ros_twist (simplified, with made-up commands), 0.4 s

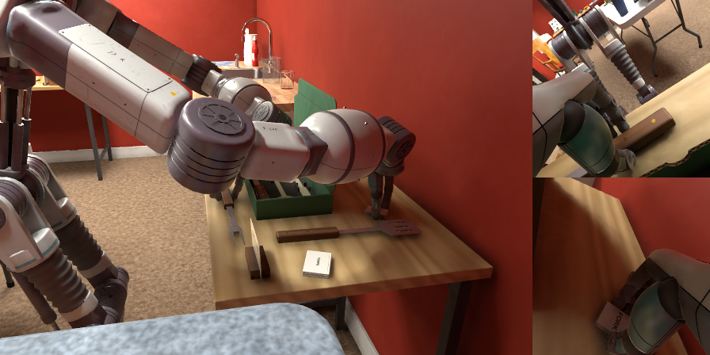R 829 -137 21, 0 0 -100, 56 83 0, 36, tips 21 22 154, 29 79 155, 6 77 155. L 431 25 23, -9 1 -100, 100 -3 -9, 26, tips 22 -29 154, 30 -76 155, 6 -75 154. Base. Camera 367 -1022 502, 16 91 -38, 98 -18 -1

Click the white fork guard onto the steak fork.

right_twist: {linear: {x: 0.001, y: 0.001, z: 0.003}, angular: {x: 0.00, y: 0.00, z: 0.00}}
right_gripper: {position: 0.018}
right_thumb: {thumb_x: 0.006, thumb_y: 0.060, thumb_z: -0.018}
right_index: {index_x: 0.000, index_y: -0.034, index_z: -0.014}
right_middle: {middle_x: 0.000, middle_y: -0.015, middle_z: -0.009}
left_twist: {linear: {x: 0.000, y: 0.000, z: 0.000}, angular: {x: 0.00, y: 0.00, z: 0.00}}
left_gripper: {position: 0.007}
left_thumb: {thumb_x: 0.006, thumb_y: -0.066, thumb_z: -0.024}
left_index: {index_x: -0.002, index_y: 0.041, index_z: -0.015}
left_middle: {middle_x: 0.002, middle_y: 0.021, middle_z: -0.008}
cmd_vel: {linear: {x: 0.000, y: 0.000}, angular: {z: 0.000}}
